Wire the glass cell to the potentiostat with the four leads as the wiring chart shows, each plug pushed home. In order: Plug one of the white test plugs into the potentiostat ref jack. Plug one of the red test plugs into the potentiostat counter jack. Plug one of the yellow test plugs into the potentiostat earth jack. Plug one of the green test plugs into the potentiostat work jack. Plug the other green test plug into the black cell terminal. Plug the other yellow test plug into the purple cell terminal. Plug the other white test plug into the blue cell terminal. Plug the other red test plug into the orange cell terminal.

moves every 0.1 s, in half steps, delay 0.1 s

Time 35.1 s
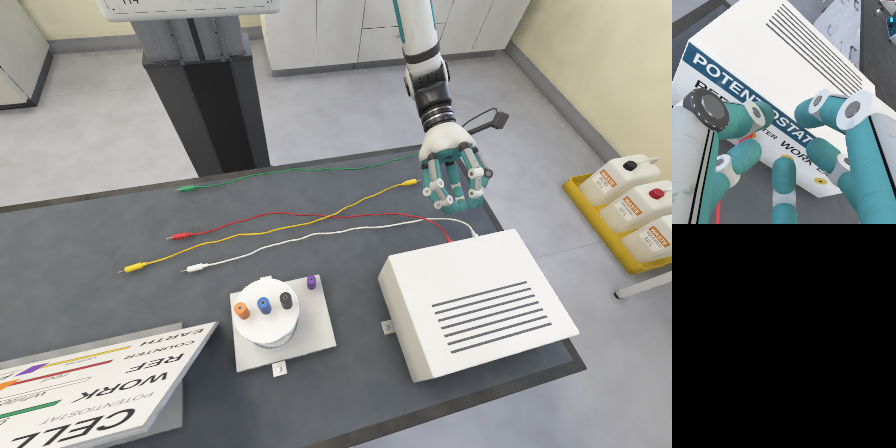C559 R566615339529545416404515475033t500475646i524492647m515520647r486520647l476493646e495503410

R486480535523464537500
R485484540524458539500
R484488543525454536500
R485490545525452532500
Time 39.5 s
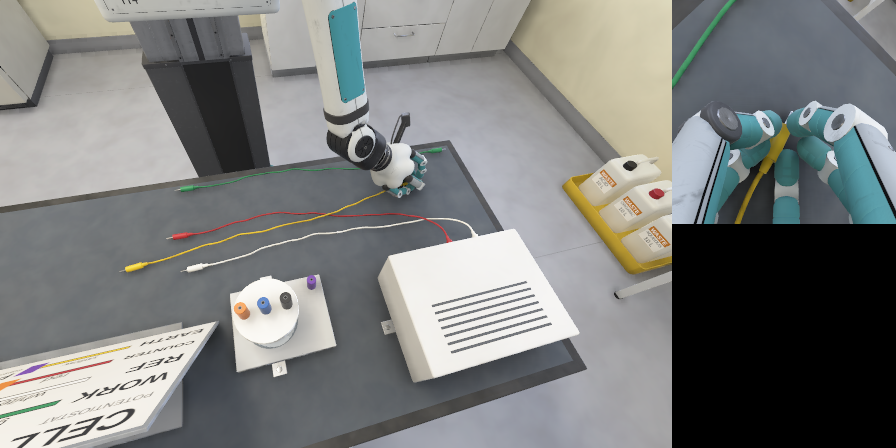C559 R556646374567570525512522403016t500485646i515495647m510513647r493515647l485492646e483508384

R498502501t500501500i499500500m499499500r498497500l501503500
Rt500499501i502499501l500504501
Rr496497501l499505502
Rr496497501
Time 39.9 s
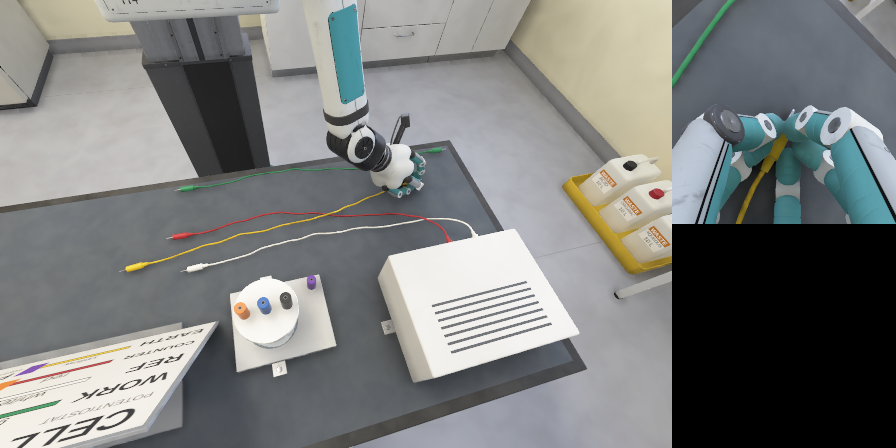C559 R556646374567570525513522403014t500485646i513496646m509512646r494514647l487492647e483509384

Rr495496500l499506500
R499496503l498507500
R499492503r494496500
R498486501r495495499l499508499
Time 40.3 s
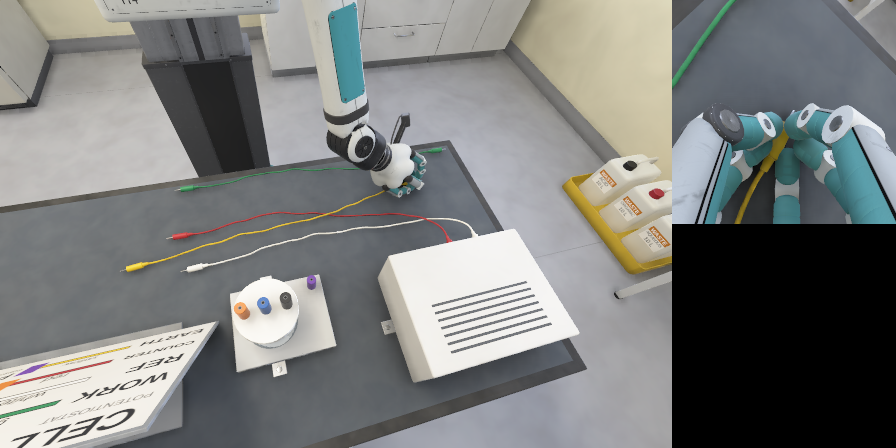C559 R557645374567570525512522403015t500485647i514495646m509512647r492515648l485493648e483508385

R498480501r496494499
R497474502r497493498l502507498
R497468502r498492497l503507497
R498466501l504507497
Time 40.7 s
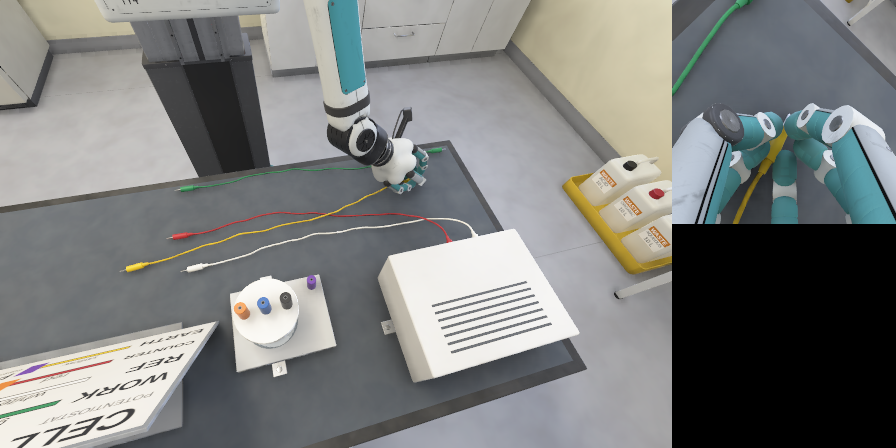C559 R556639374567570524512522403017t500485647i514495646m509512647r489515648l482494648e481504386

R498468501r499491497l505507496
R497480502r499490496
Rl506508496
Rr500489496l506508496
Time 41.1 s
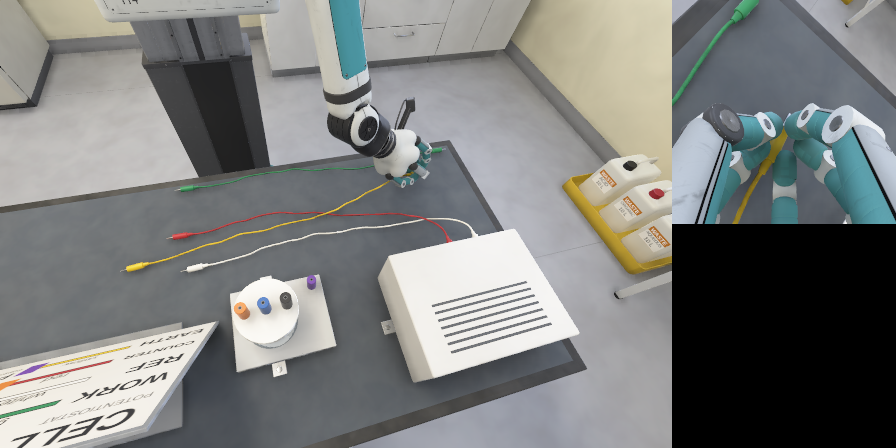C559 R556636374567570525512522403016t500485647i514495646m509512647r490515648l483494648e480500387

hold
R498494501500502500500r500489496l507509496
R497478499500508507500r500488495l507509495
R494460494500518514500l508509495
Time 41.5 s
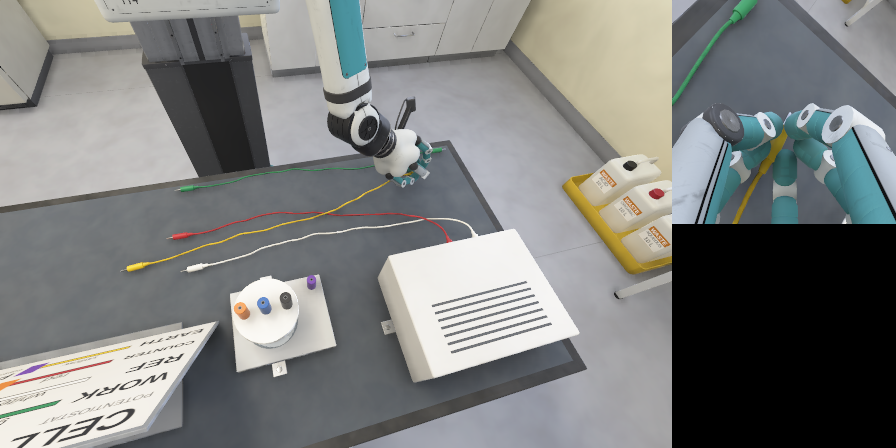C559 R556633374566572521507522403015t500485647i514495646m509512647r491514647l484494647e480498388

R490448487500532523500l508510495
R486446481501544528500r500488495
R482456478500546526500r499487495
R480470479499544522500r499487495l507511495
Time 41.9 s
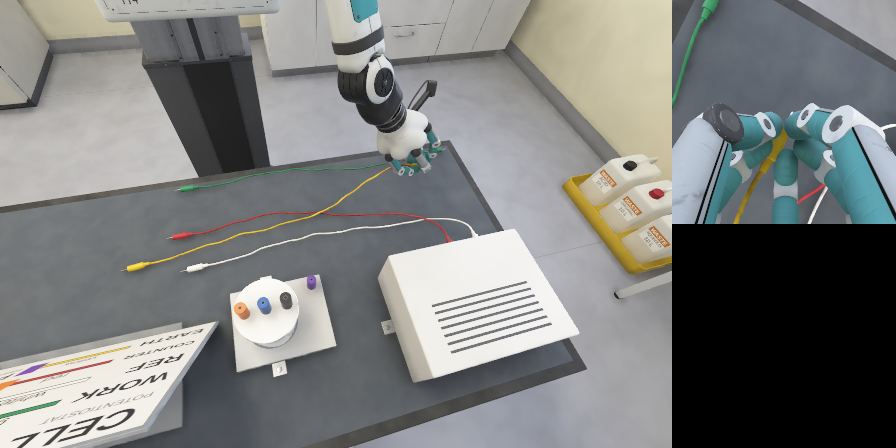C559 R553625369556583505477521405015t500485647i514495646m509512647r492514647l485494647e476485396

R479478478497544518500
R478484472493548516500r499486495
R474490469491552515500l507512494
R473496472491548513500r498486495
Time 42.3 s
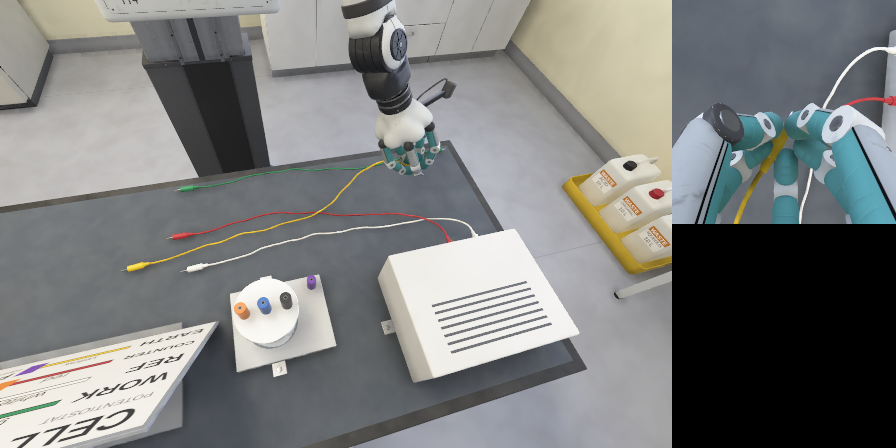C559 R549621362543589483442513420015t500485647i514495646m509512647r492514647l485494647e475480402

R479500478493534507500r498486494
R487502482494522501500r498485494l507513494
R490504485493518500500
R489504486492518498500
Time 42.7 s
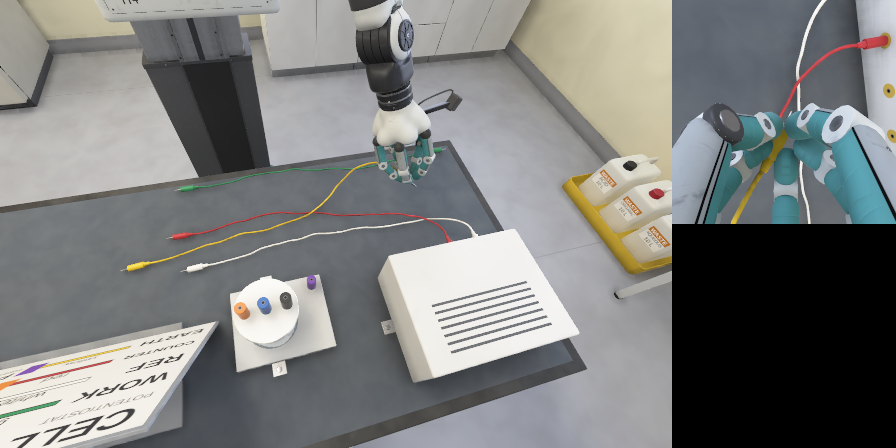C559 R545622356535589469425507435015t500485647i514495646m509512647r492513647l485494647e476480403

R488502489493518497500r497485494l507514494
R488502489494520499500
R487506482493522500500
R482514467488532496500r497484493l508514493
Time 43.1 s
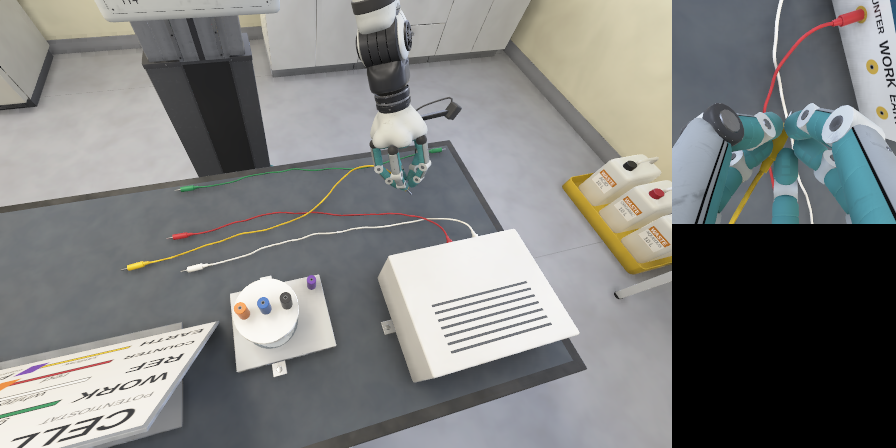C559 R543623353531587461417505445015t500485647i514495646m509512647r492513647l485494647e478482404

R476522454482544490500l508515493
R478526446477546486500
R481530439474546481500
R483532440476540477500r496483493l508516493
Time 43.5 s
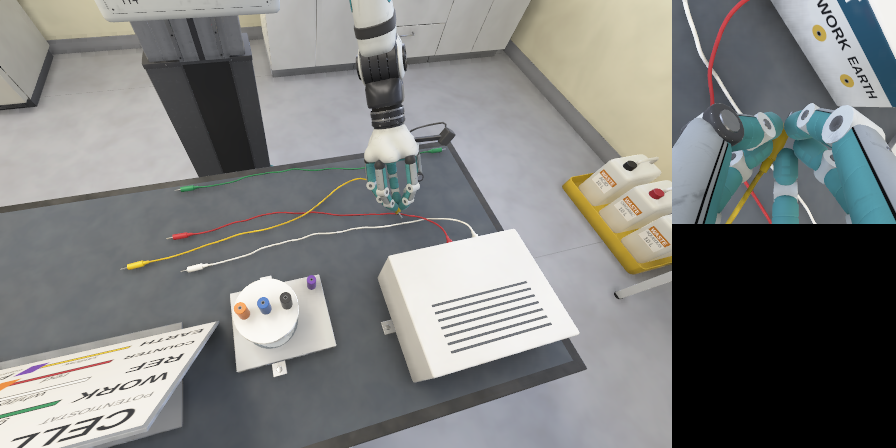C559 R539630338522574437403510479015t500485647i514495646m509512647r492513647l485494647e484491401

R488528444478532476500
R492522453483526480500
R497518464488518484500
R498512478491510489500r496482493l508517492
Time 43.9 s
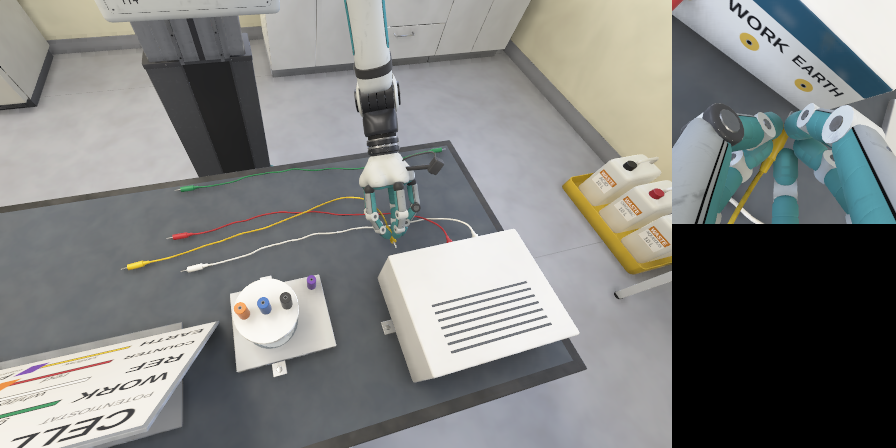C559 R538635328520564426403523494015t500485647i514495646m509512647r492513647l485494647e488501397

R497504492
hold
Rl508517492
Rr496481492
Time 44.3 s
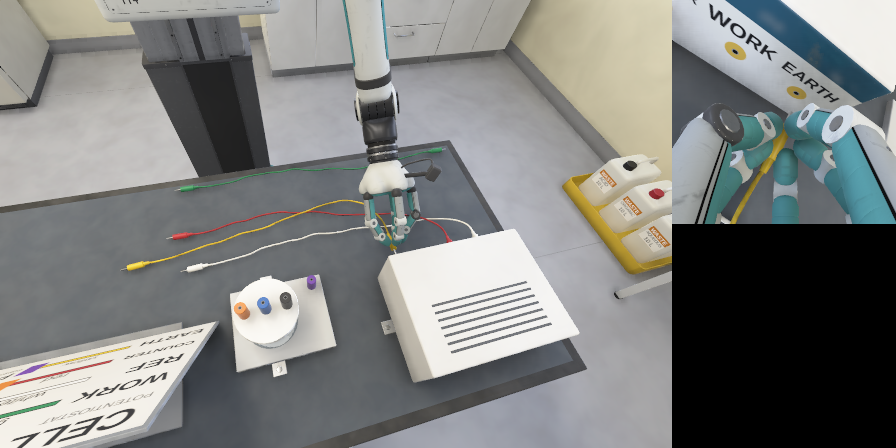C559 R538635328520563425403524494015t500485647i514495646m509512647r492514647l485494647e489503396

Rl508518492
R499498494503498501500
R504500483506496501500
R504500481r495480491l509518491
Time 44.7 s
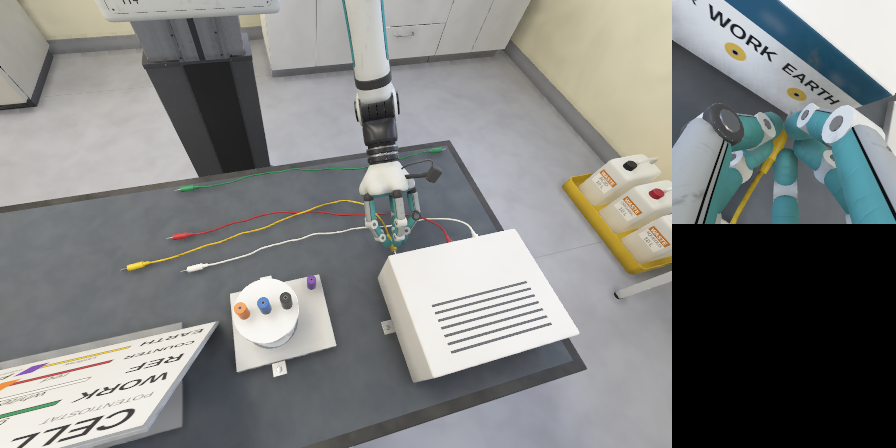C559 R539636325521565427403523493015t500485647i514495646m509512647r492514647l485494647e488503395

R502500485503498501500
R501498490l509519491
R499496494
R498496497r495479491
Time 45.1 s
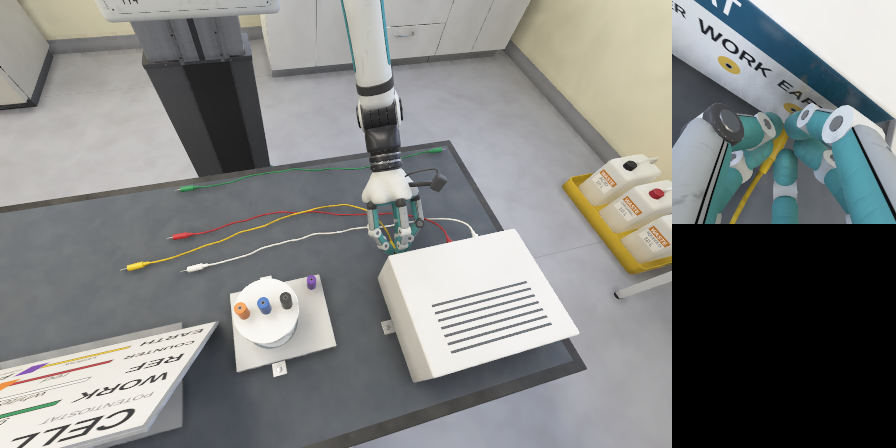C559 R540636323521566427403523493015t500485647i514495646m509512647r491514647l485494647e487504393

R500498496
R500498496
R498498497
Rr496478491l509520490
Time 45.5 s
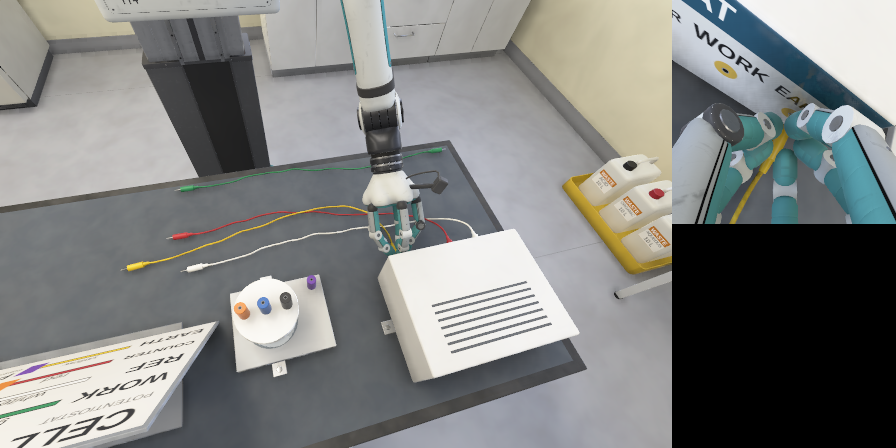C559 R540636322521566427403523493015t500485647i514495646m509512647r491514647l485494647e487504393

R497496499
Rl510520490
Rr496477490
hold
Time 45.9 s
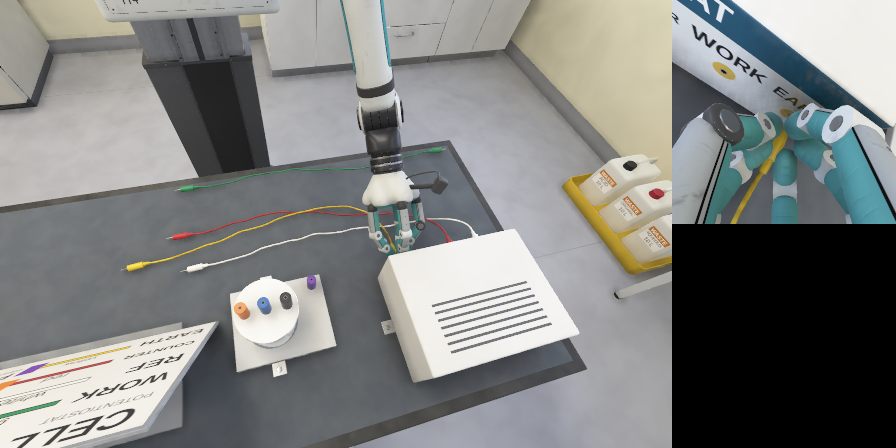C559 R540636322521566427403523493015t500485647i514495646m509512647r491514647l485495647e487504393

R499498498497500499500
R500496496494500499500l511520490
R498496497492500498500r496476489
R497496499486500497500
R498496504482500494500r497476489l512521489
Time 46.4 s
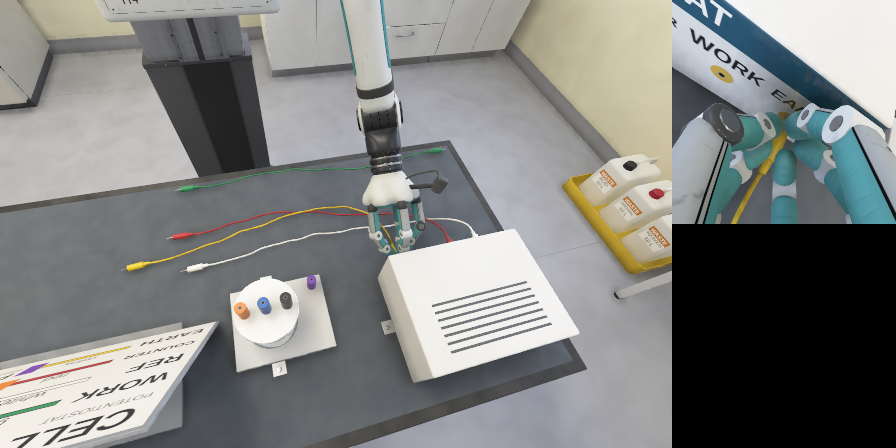C559 R540635321522562425403523492015t500485647i514495646m509512647r490513647l484494647e488506393

R499498506482500494500
R498498504482500494500
R498498504482500494500r498475488l513521488
R497498499486500497500
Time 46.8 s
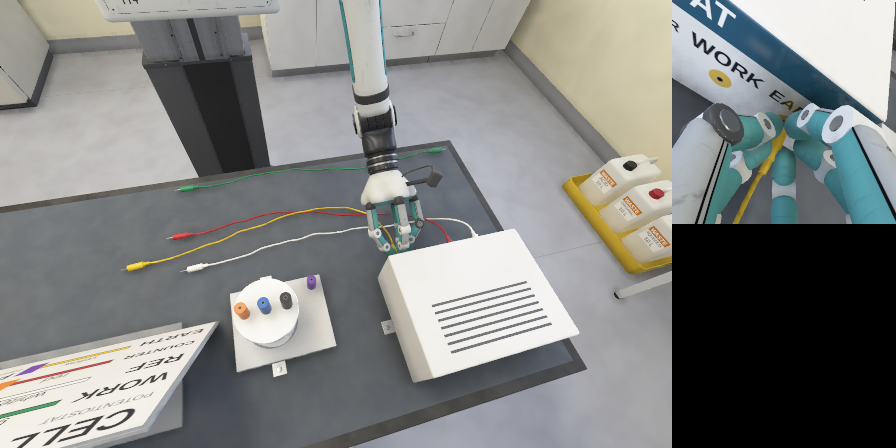C559 R540635322524549416404526488016t500485647i514495646m509512647r490514648l484494648e491510394

R500496493r499475487
R501496487l514522487
R501496483r499474486
R503496482
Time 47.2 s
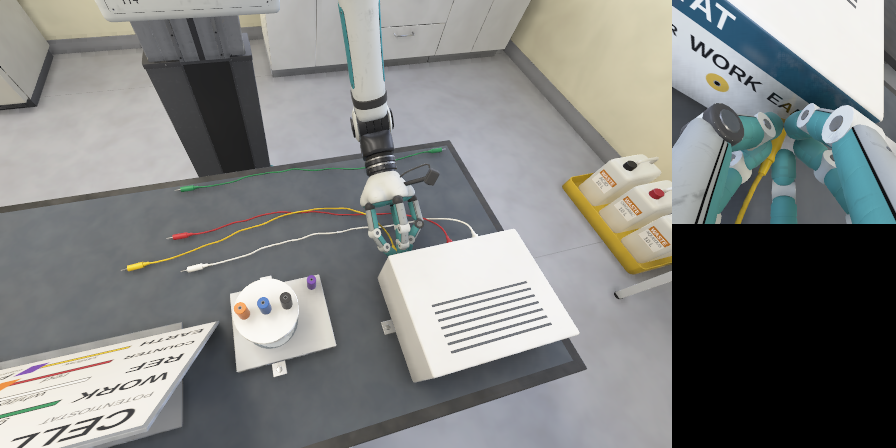C559 R540635321524548415404526487015t500485647i514495646m509512647r490514648l484494647e491511394

R504496481r500474486l514522486
R502496485l515522486
Rr500473486
hold
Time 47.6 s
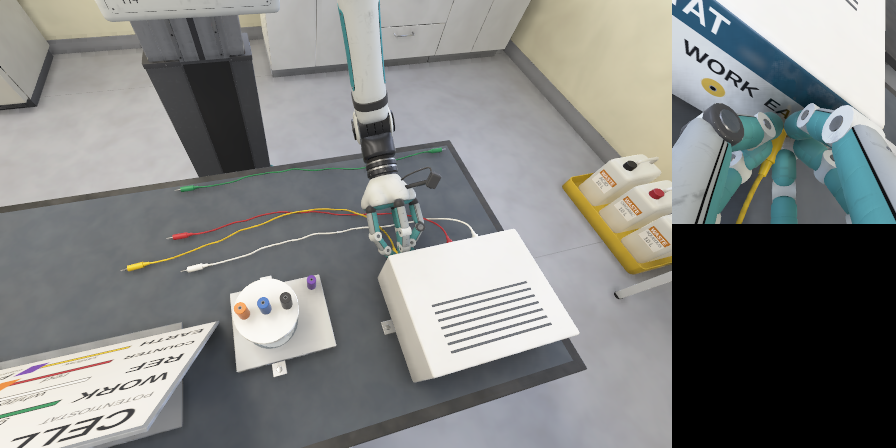C559 R541635320524548416404526487015t500485647i514495646m509512647r490514647l484494647e490512393

hold
R500496493491502496500t500498500i502499500m501502500r499475486l513522486
R500494496485502495500t500494500i506498500m503505500r497478486l509521487
R500492496485500495500t500493500i507498500m504506500r496479486l507521487
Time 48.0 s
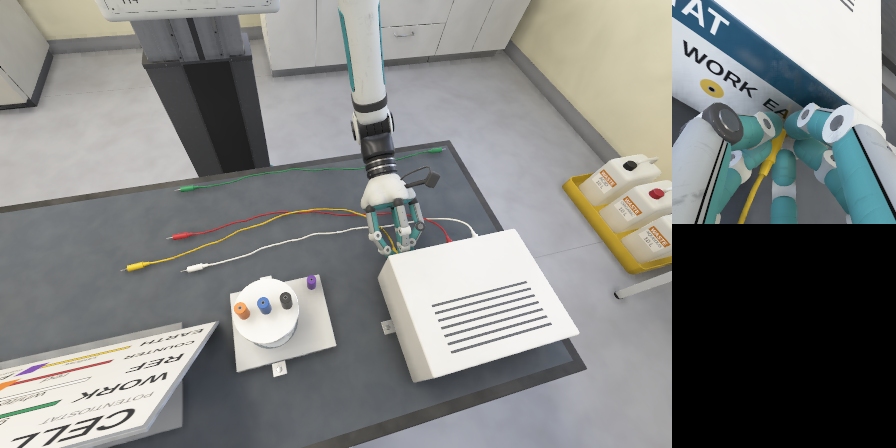C559 R541635320524543413405527486021t500482647i517494646m510514646r489515647l482495646e491513394

R500488496485500495500r496480487l507520487
R499486498486500497500l508519488
R497484499486500497500i503499501m501501500r499479488
R497482499i503499502
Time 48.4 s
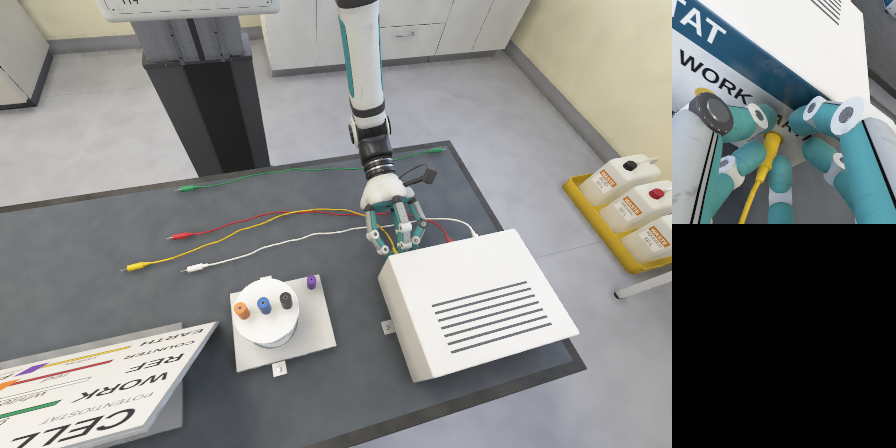C559 R540633319525534410405528484029t500478647i520494646m513518647r483516646l476496646e492516394

R499480498494500499500i503499502l513517489
R499478498r502480489
R498482501i505498502r499500502l500502501
R498482501i506498502r500505504l496497503
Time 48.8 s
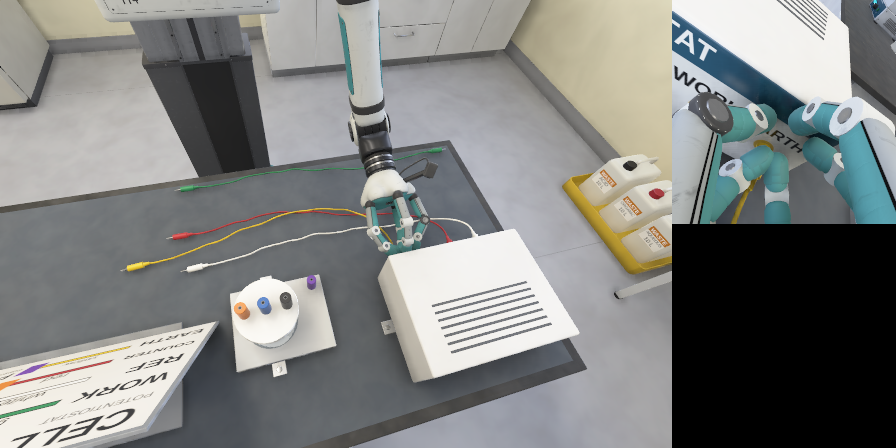C559 R541629319526533409405528483026t500478647i519494646m513518646r486511643l481500643e492514395

R498480501t500498500i509498502m502502500r499508504l493495504
R497478502t500497500i510497502r500507502l494495502
R497476507r501506501l496494501
R495474515i503499501l499496501
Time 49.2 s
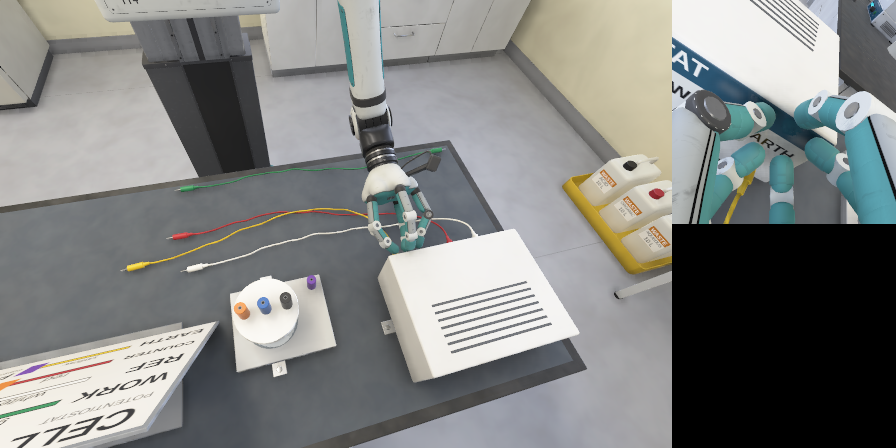C559 R540625320526533409405528483033t500475647i528491647m515520646r486519646l475494646e491510396

R493472523i498501499
R489468531i496501499r499501500
R486466535
R490476522l501500500
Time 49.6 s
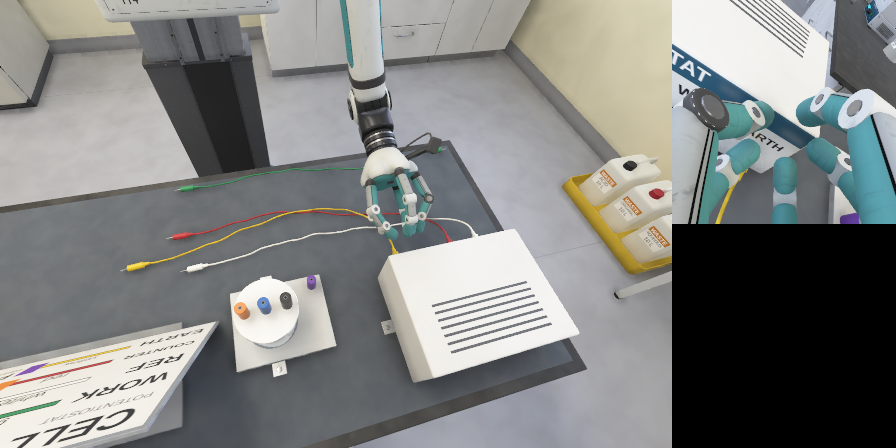C559 R539618327526533409405528483034t500475647i524492647m515520647r486520646l475492647e490503400

hold
R498498501
hold
R499496503502498499500
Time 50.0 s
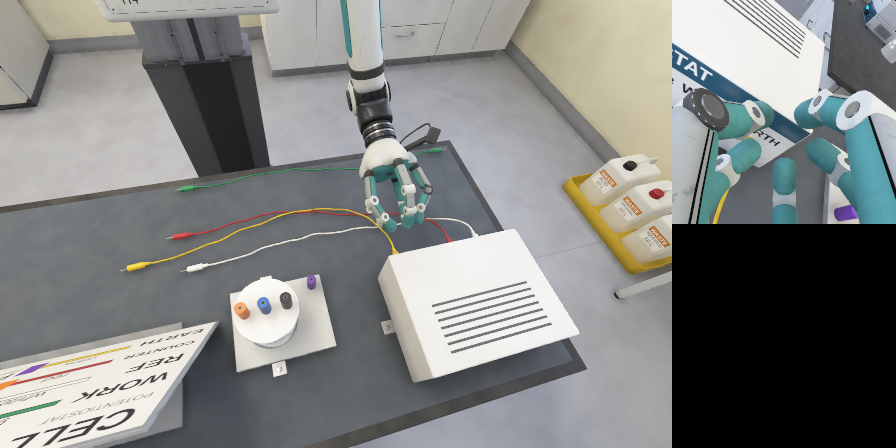C559 R539618327526533409405528483034t500475647i524492647m515520647r486520646l476492647e490502400

R504490518506488501500
R512482535512478504500
R521482553517468508500
R527486566521458511500
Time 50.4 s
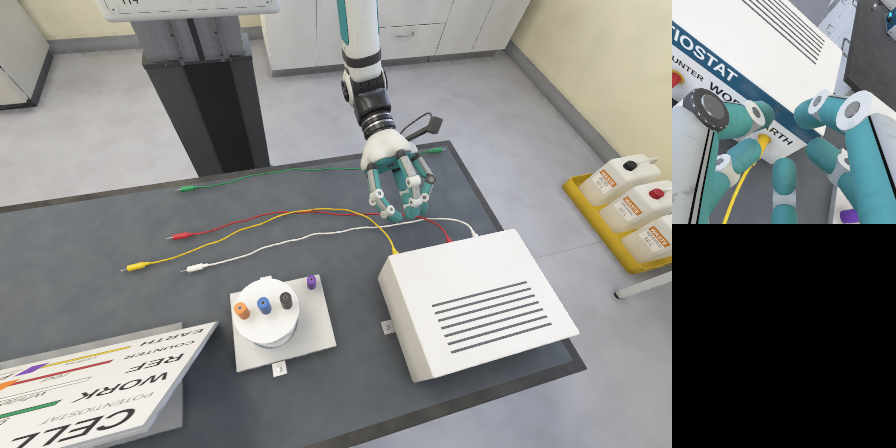C559 R543615336541543420409526468034t500475647i524492647m515520647r486520646l476492647e487494402

R534490578522452512500
R539492584521448515500
R542496589520446516500
R544498593515446517500
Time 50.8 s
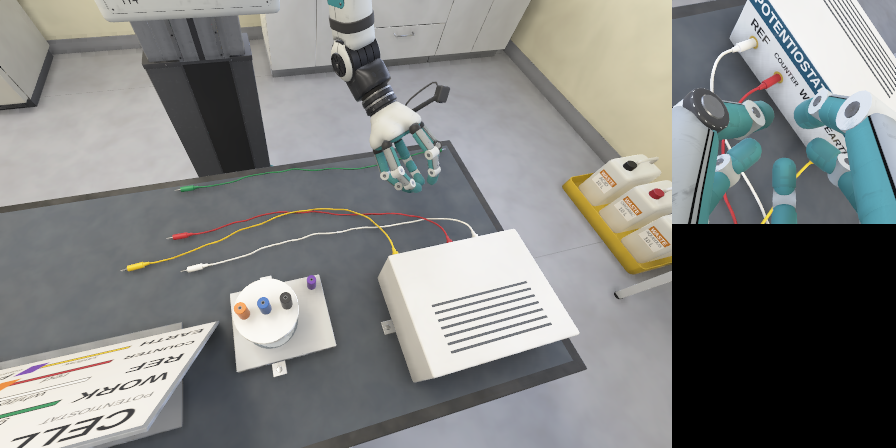C559 R551615353559558443422523442034t500475647i524492647m515520647r486520646l476492647e481484405

R545502595510448515500
R546506596508448514500
R547510598506446513500
R547512598502448511500
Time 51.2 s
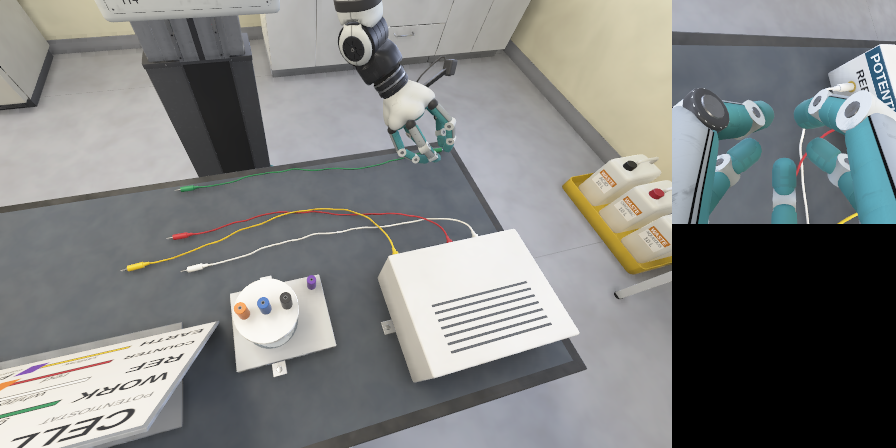C559 R562617375569567472448519417034t500475647i524492647m515520647r486520646l476492647e480481409

R546520596503450505500
R546530592506452501500
R542540582510456496500
R535548570512462493500
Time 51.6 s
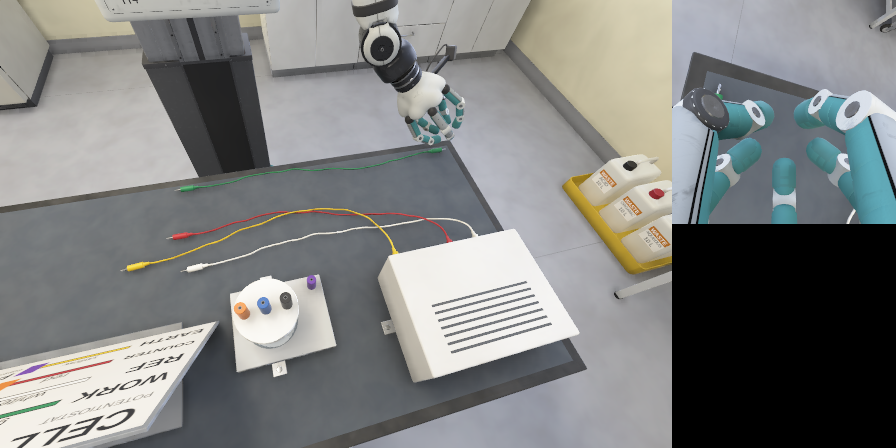C559 R573625397573568503482522404034t500475647i524492647m515520647r486520646l476492647e486488411

R525554551508464495500
R516554533502468499500
R507548519499476503500
R503538512498486504500
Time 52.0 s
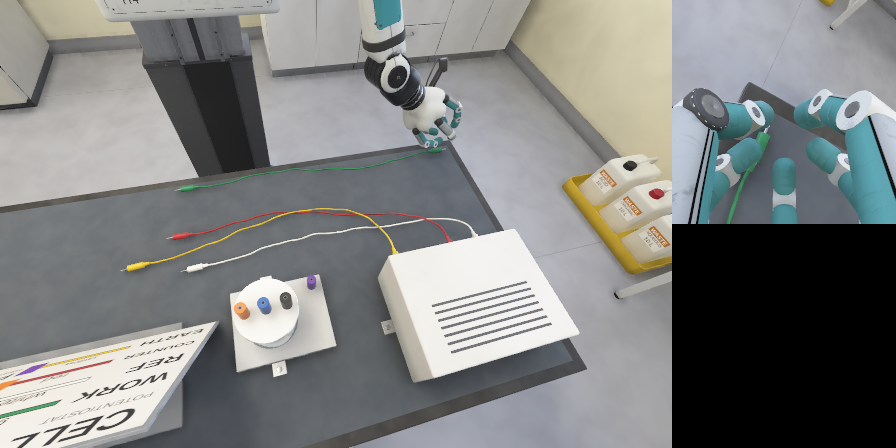C559 R576636404570569518502524403034t500475647i524492647m515520647r486520646l476492647e492499408

R499520506497492502500
R498506504
R498498501500500500500
hold
R499500498
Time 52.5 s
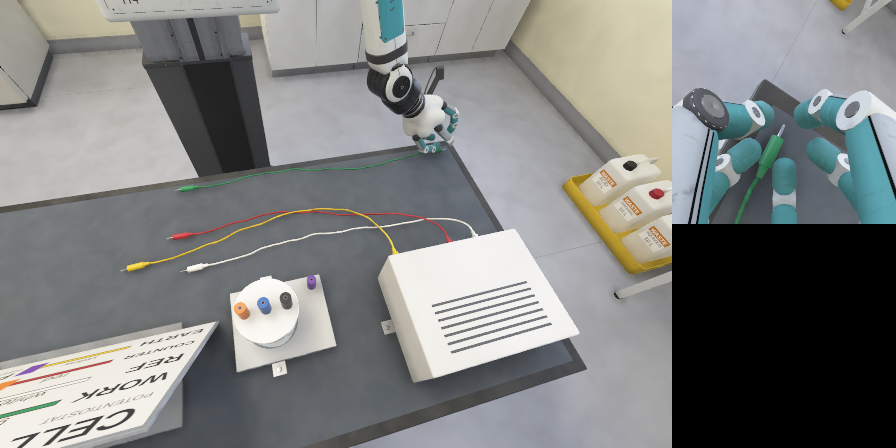C559 R576638405569569519504523403034t500475647i524492647m515520647r486520646l476492647e493501408

R500510493
R501520487500502500500
R501522490
R498516497
